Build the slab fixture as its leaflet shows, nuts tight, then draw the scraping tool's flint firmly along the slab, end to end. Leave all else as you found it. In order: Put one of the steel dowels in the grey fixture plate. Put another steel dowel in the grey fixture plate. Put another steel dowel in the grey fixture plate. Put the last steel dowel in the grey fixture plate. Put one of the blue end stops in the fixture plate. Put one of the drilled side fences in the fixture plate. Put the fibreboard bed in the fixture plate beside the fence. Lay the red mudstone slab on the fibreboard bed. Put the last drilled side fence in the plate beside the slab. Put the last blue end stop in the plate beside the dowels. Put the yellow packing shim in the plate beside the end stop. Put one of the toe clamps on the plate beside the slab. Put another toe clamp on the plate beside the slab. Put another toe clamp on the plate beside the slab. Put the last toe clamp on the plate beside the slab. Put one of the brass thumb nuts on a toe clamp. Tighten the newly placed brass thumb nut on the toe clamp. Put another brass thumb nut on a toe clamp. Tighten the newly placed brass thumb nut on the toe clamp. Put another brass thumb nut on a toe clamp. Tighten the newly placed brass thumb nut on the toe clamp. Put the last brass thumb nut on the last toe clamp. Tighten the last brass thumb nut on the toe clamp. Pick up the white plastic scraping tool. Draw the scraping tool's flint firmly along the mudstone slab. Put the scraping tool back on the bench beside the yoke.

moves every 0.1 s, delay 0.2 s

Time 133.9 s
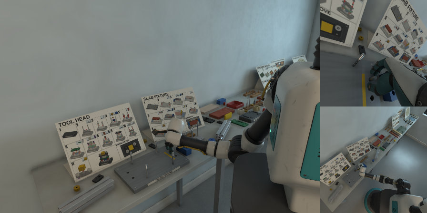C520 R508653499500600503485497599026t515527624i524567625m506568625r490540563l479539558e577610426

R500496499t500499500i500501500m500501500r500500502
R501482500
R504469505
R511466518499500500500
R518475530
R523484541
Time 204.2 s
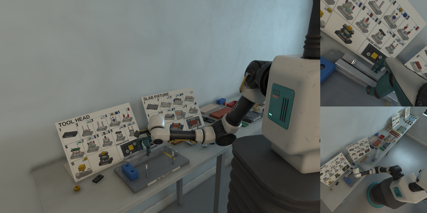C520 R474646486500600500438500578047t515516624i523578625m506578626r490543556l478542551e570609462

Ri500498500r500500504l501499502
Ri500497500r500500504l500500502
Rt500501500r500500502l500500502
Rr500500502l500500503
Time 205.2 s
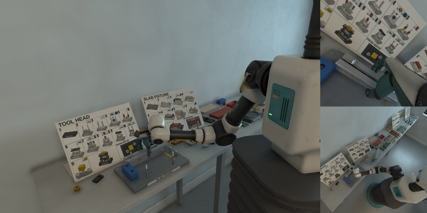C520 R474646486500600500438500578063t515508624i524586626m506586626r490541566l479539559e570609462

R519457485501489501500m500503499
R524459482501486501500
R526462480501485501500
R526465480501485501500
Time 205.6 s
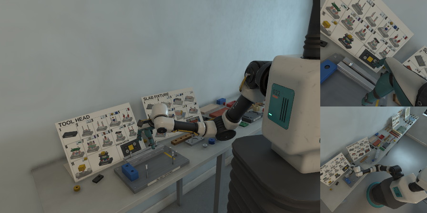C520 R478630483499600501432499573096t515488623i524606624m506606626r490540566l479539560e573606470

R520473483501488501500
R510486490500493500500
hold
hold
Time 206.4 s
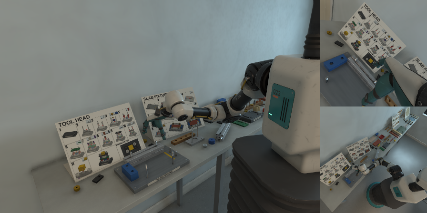C520 R488616476497600502418496557096t515488623i524605624m506606625r490540566l479539560e583594488

hold
R499500498
hold
hold
hold
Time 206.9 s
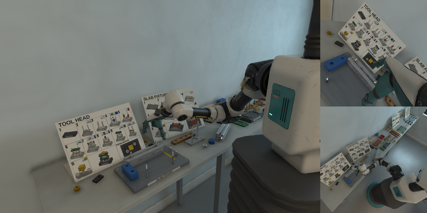C520 R488616476497600502418496557096t515488623i524605624m506606625r490540566l479539560e583595487

hold
B499499500
B498497499
B496495498
B493492497
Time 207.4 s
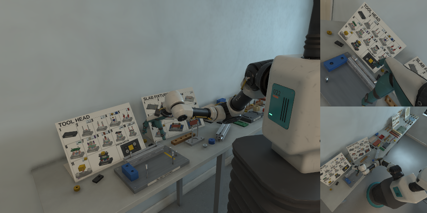C520 R488616476497600502418496557096t515488623i524605624m506606625r490540566l479539560e583595487

B490489496
B488486494
B486483493
B485481493
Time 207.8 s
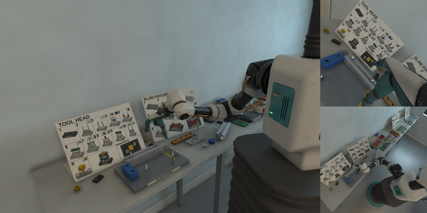C520 R492616482497600502418497558096t515488623i524605624m506606625r490540566l479539560e586595491

R500498499 B483479492
B481477491
B478474490
B477473490
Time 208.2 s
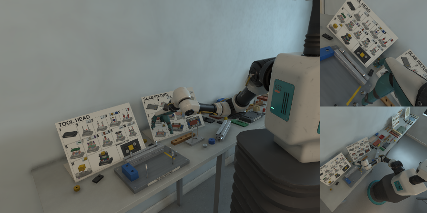C520 R500616495497600502420496560096t515488623i524605624m506606625r490540566l479539560e596595502

B475471489
B474470488
B473468488
B473467487
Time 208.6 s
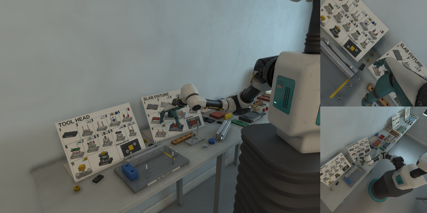C520 R513616511497600502422496562096t515488623i524605624m506606625r490540566l479539560e608595515

B472466487
B470465487
B470464487
B470464486
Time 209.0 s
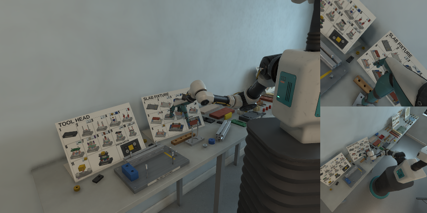C520 R525616527497600502424496565096t515488623i524605624m506606625r490540566l479539560e619595526

B470464486
B469463486
B469463486
B470465486
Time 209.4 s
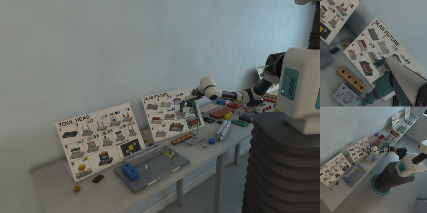C520 R544616549497600502427496568096t515488623i524605624m506606625r490540566l479539560e639595545

B471465486
B471466487
B472467488
B474469488
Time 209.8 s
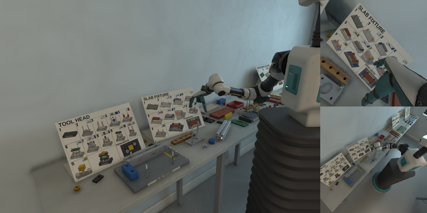C520 R559616565497600502429496570096t515488623i524605624m506606625r490540566l479539560e652595556

B475470488
B476472489
B477473490
B479475491
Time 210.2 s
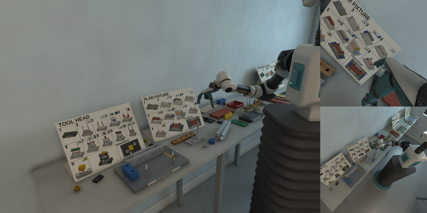C520 R576616582497600502432496573096t515488623i524605624m506606625r490540566l479539560e671595571

B481477491
B484480492
B485482493
B487484494
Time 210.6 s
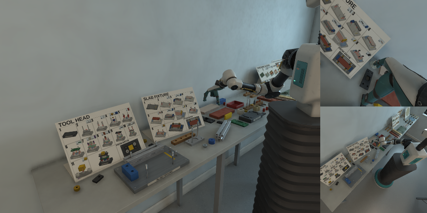C520 R587616592497600502434496575096t515488623i524605624m506606625r490540566l479539560e679595578

B489487495
B491490496
B493492497
B496495498
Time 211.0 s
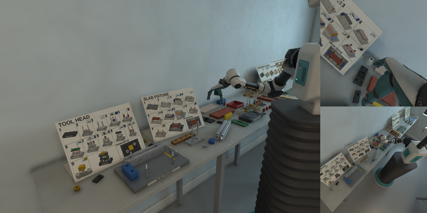C520 R595616599497600502435496576096t515488623i524605624m506606625r490540566l479539560e688595584

hold
hold
hold
hold
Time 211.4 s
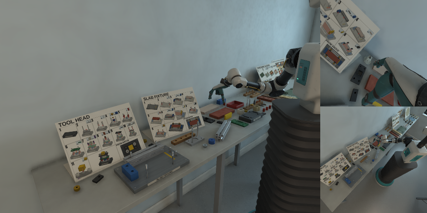C520 R597616601497600502435496576096t515488623i524605624m506606625r490540566l479539560e690595586

hold
hold
hold
hold
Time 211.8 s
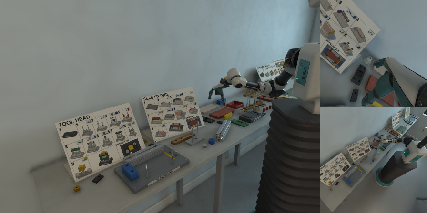C520 R597616601497600502435496576096t515488623i524605624m506606625r490540566l479539560e691595586

hold
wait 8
R500506516
R501514534
R502520549501499500500
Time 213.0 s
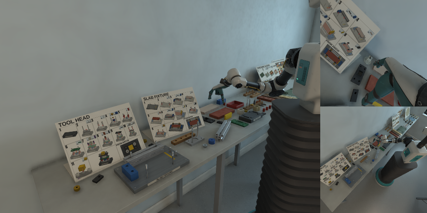C520 R596617602497600503435496576096t515488623i524605624m506606625r490540566l479539560e692593588

R502521553
R502522554
R502521553501500501500
R502522554
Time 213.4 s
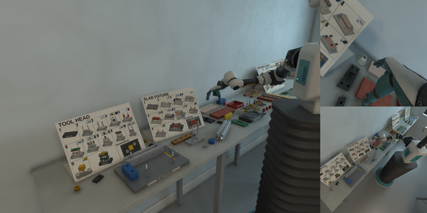C520 R596626623498600503434496575096t515488623i524605624m506606625r490540566l479539560e695577599

R503522555502499501500
R503522554
R503522554
R503521552501500501500
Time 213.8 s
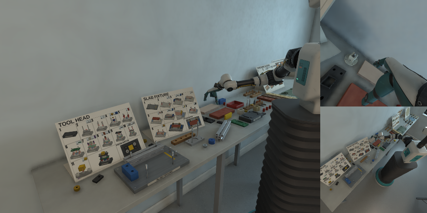C520 R596634642497600504434495575096t515488623i524605624m506606625r490540566l479539560e693579598

R503521547
R502521537502499501500
R501521525
R500514512
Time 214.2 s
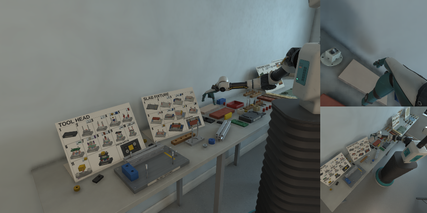C520 R597643662496600504434494575096t515488623i524605624m506606625r490540566l479539560e682585595

hold
hold
hold
hold
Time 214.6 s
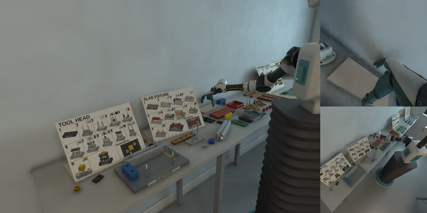C520 R596648667495600505433493574096t515488623i524605624m506606625r490540566l479539560e674588592

hold
hold
R501498498
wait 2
R501497498
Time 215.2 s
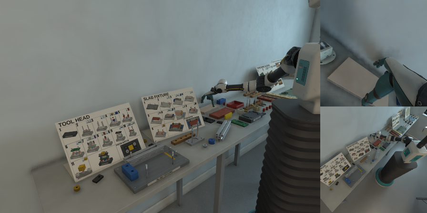C520 R596648667495600505433493574096t515488623i524605624m506606625r490540566l479539560e674588592

hold
hold
hold
hold
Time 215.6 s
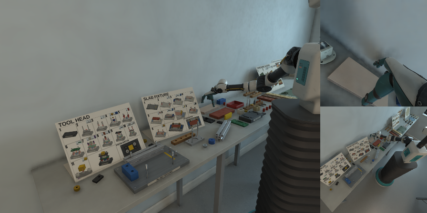C520 R597647667495600505433493574096t515488623i524605624m506606625r490540566l479539560e674588592

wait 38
R500499499
R500501499
R500503498
R501504498500501500500
R501504498
R501505498
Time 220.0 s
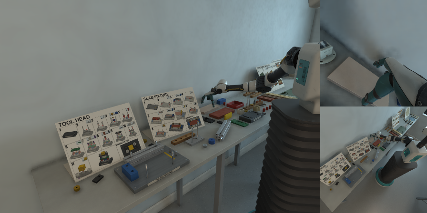C520 R597649667495600505433493574096t515488623i524605624m506606625r490540566l479539560e674588592

R500505498
R500504499
R500503499
R501504498
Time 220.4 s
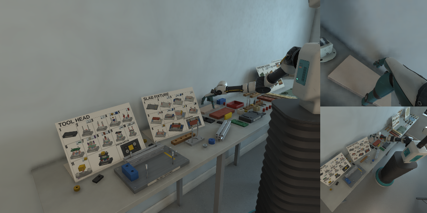C520 R596652667495600505434493575096t515488623i524605624m506606625r490540566l479539560e672589590

R501505498
R500504498
R500504498500501500500
R500504498
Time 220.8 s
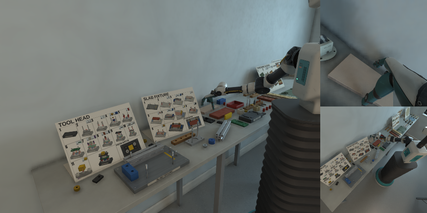C520 R597654667495600505434493575096t515488623i524605624m506606625r490540566l479539560e671590590

R501504498
R501504498
R500503498
R500501498
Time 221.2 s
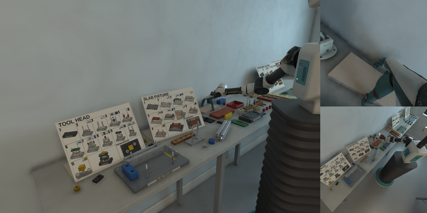C520 R597656667496600505434493575096t515488623i524605624m506606625r490540566l479539560e669591589

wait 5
R501497499
hold
hold
hold
